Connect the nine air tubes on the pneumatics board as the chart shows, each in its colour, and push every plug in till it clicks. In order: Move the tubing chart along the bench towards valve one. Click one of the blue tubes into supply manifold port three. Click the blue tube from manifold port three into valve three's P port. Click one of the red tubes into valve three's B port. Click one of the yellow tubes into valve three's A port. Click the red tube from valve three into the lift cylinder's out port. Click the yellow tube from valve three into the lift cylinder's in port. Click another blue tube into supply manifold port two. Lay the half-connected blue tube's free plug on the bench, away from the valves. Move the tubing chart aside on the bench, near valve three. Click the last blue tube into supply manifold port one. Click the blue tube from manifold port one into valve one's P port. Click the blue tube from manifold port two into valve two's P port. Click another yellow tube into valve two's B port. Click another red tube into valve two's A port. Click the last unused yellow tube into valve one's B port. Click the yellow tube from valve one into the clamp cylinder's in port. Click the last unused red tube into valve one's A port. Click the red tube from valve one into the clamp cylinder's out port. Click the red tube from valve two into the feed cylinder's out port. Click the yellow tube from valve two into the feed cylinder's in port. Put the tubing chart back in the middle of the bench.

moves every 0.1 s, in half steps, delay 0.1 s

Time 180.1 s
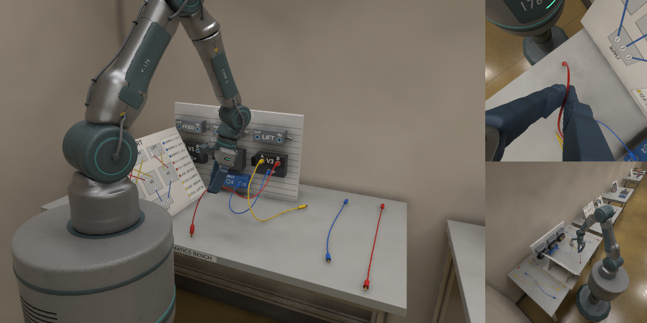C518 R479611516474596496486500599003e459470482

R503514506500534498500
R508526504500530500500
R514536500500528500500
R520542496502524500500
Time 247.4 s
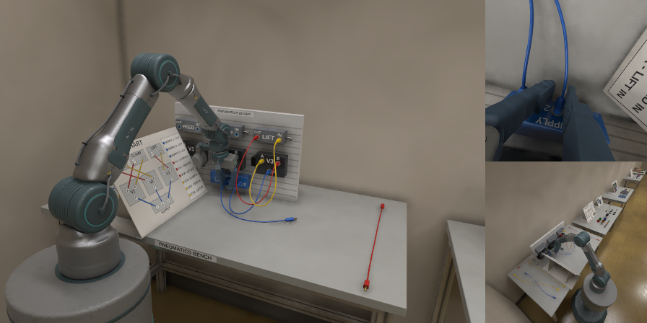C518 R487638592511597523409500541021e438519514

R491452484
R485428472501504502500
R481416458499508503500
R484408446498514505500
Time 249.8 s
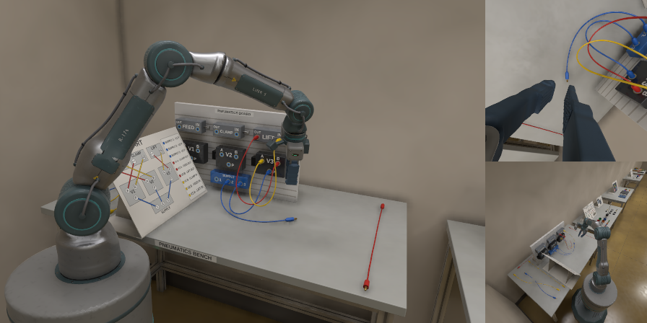C518 R546605521504595530511470595021e457513476

R547566503506522499500
R526554510504514497500
R511540512
R500520508
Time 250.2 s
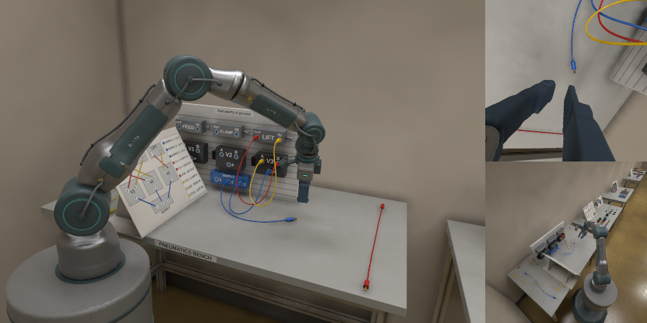C518 R553617522507595532521468592021e465519478

hold
R498498500
R498498500
hold
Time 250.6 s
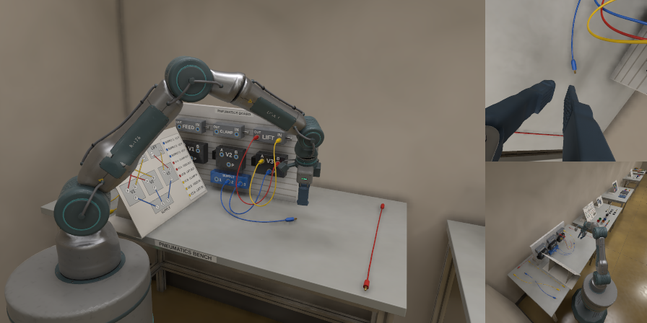C518 R553618523507595532521468592021e465519478

hold
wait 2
R493506504500492500500
R486516511500484500500
R481526518500474500500
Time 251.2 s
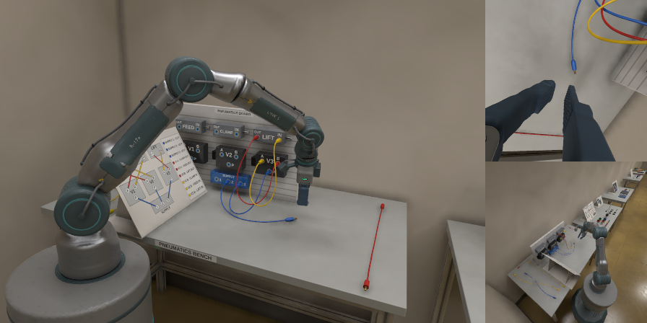C518 R552620524506595532517468593021e466520479

R477530522500468500500
R475534525500464500500
R471538527502462500500
R473534525502464500500
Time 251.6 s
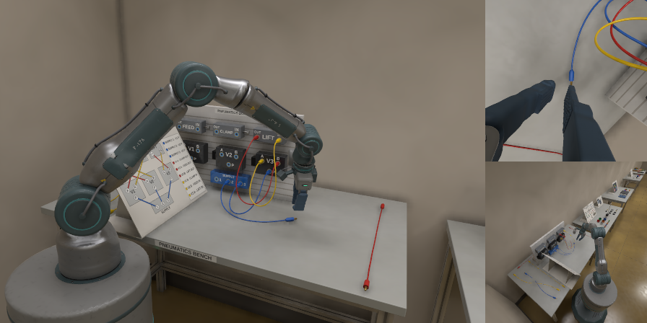C518 R548627529498595532493468594021e469524482

R478530520500470500500
R483522515500476500500
R485516511500482500500
hold
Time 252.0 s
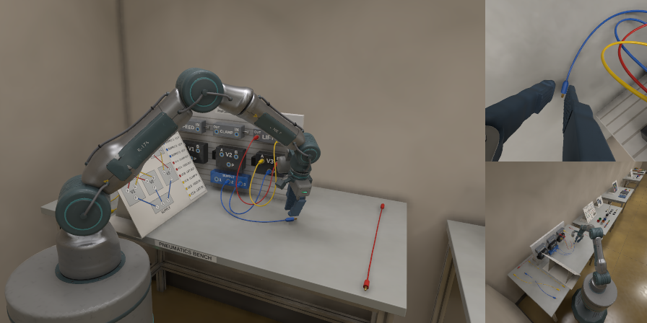C518 R544634533491595531473468591021e472527485

R496498501500498500500
hold
R498498499
hold
hold
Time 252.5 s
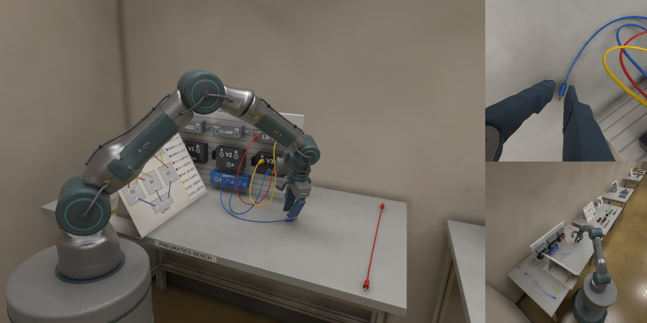C518 R543635534490595531471468590021e472527485

hold
R497506503
R495518509
R496528513
R495532515
R496528513
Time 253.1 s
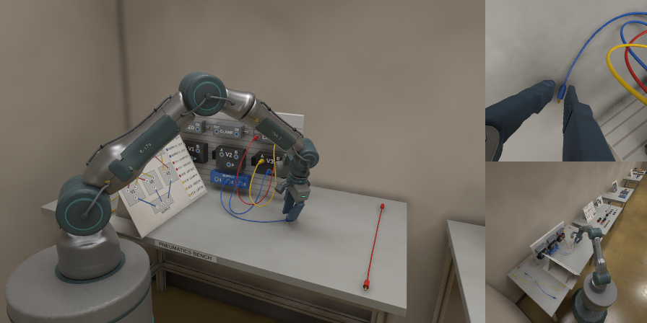C518 R543640536490595531471468590021e474530487

R494520511500502500500
R496512507
R496508505
R498506501
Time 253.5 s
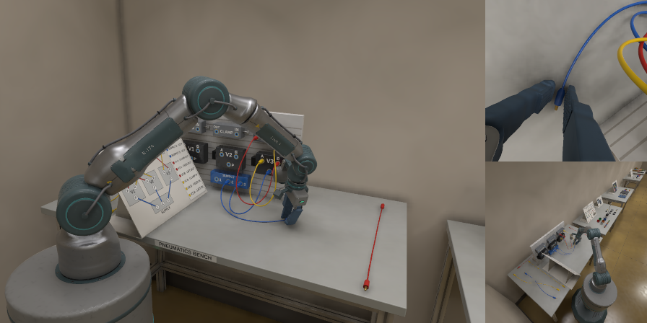C518 R543644538490595531472468590021e475532489

R498504499
R498504499
R498506499
R498506499
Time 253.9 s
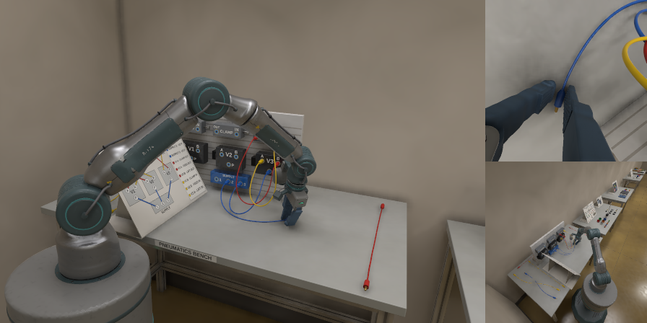C518 R543645538491595531472468590019e475533489

R498508499502500501488
hold
hold
hold
hold
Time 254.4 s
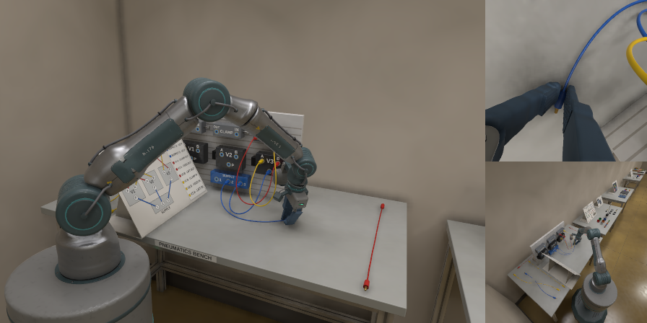C518 R543646538490594531472467590012e475533489

hold
R494484498500502500504
R488468490500506500500
R473464471500518500500
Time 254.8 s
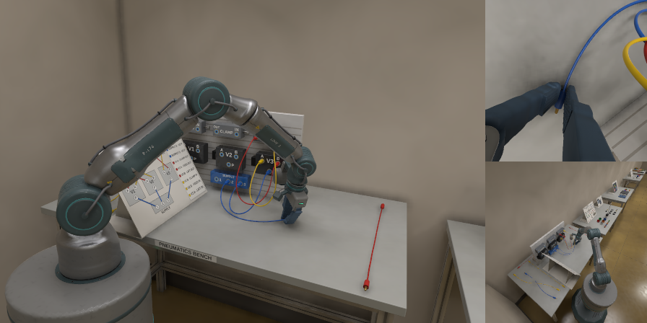C518 R542643538491594532474467591012e473530488

R458474451500530500500
R450482441500536500500
R447488439498536500500
R445492441498536500500
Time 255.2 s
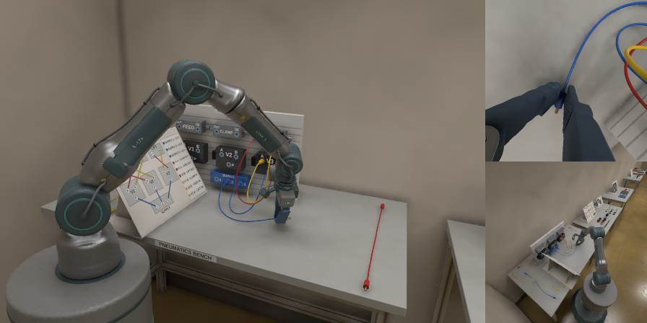C518 R532639526499594533498467594012e463518481

R443496441498538500500
R441498443498538502500
R440500443500536500500
R444504446500534500500
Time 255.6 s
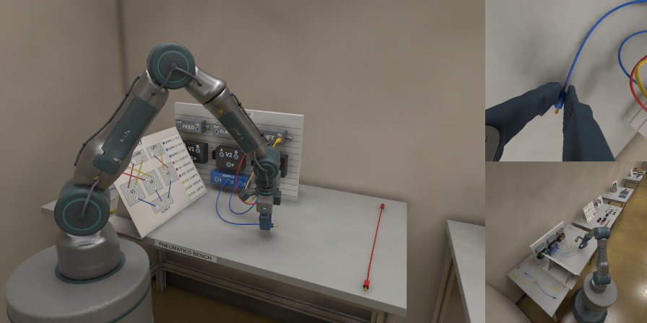C518 R520640513509594532525467591012e452509474

R449510452498530501500
R466520469498520501500
R484526487498508501500
R494518496498502501500
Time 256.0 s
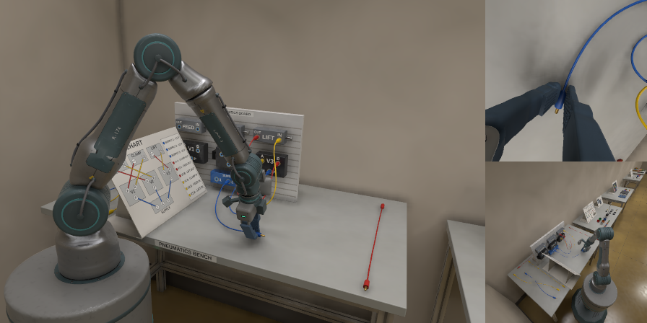C518 R513644506513595530539467586012e449507472

hold
hold
hold
hold
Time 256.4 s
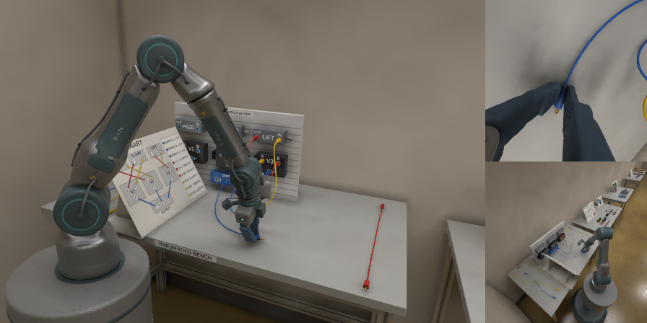C518 R512645506513595529539468586012e449508472

R498496501500500500510
R497490499500500500509
R494472492
R489450485
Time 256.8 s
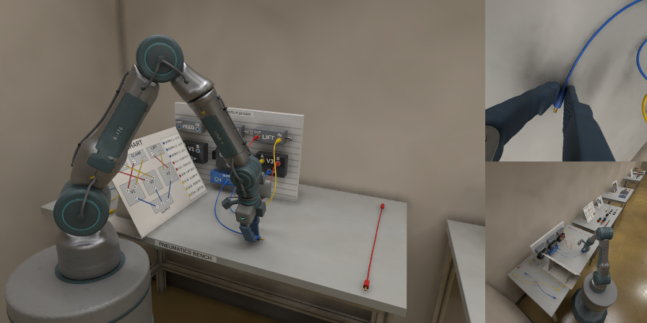C518 R512644506513595529539468586020e449507472

R476428482498494501500
R459414483495488502500
R444406487491482504500
R434402497489478505500
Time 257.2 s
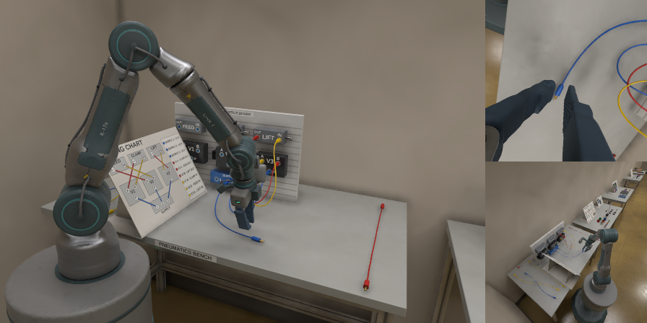C518 R506628503511595528534470589021e436501468

R427402505487474505503
R423406514487472504500
R419414523487472505500
R418418527485470505505
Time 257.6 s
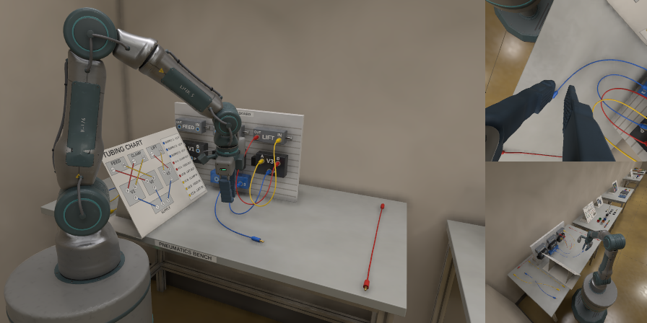C518 R488605505504598518514481597024e410495463

R416424533484468504500
R415428538484468502500
R415432543484468501500
R415436546484468502500
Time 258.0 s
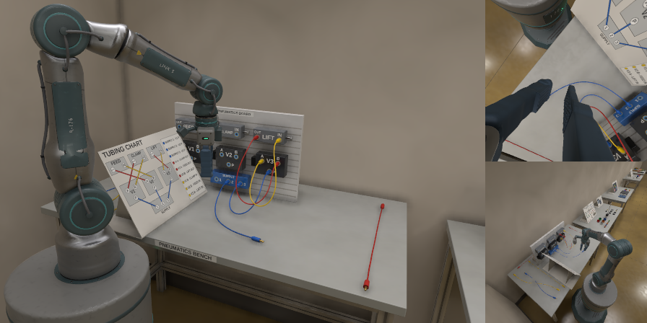C518 R470590513501600506491494599026e398495457

R416440549482466500500
R416444553482466499503
R415448556484466499500
R416452557484466498504
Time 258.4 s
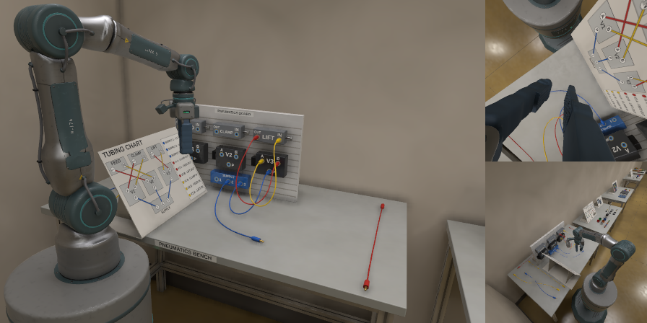C518 R453577524503600492467508594029e397495453

R416456560484466497500
R416458560485466494500
R415460563486466493500
R416464565486466492500
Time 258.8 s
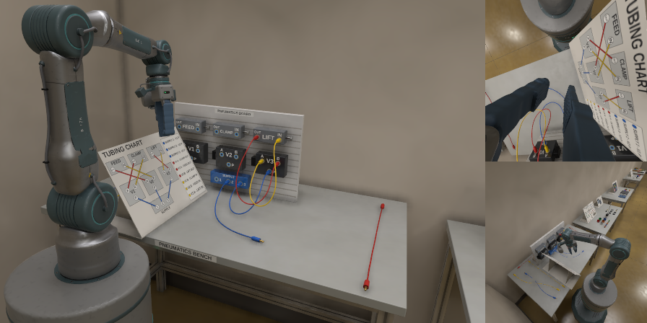C518 R435568537513598482446522581031e401494459

R418470568487466491500
R418474571487466490504
R418478572486466488500
R418484574487468487505
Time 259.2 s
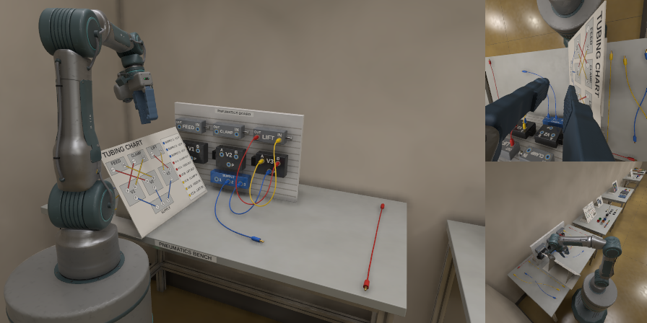C518 R418562552527593477430536562035e401495473

R422496575489468488500
R430510573490466487500
R454530556492470489500
R481548535494476490500
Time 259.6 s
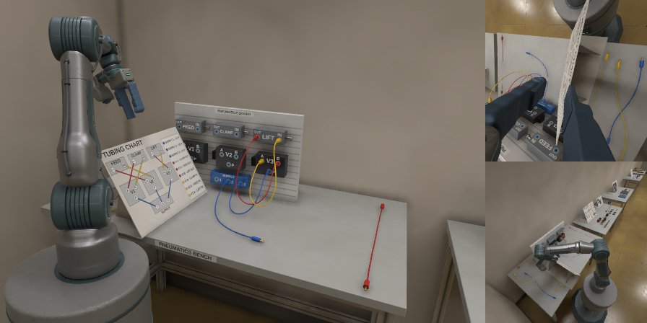C518 R405563567540589477423546543036e397498487

R505550509497486495500
R515540495
R514522491
hold
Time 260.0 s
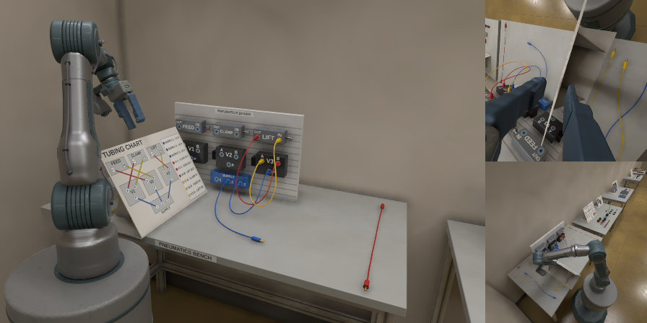C518 R406573569546586479421550536036e395500491

hold
hold
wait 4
R502498495
hold
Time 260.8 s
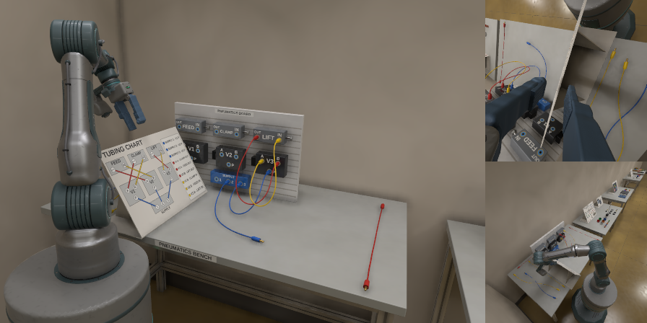C518 R406573569545587479421550536036e395500491

hold
hold
R510518493
R519540489
R528554485
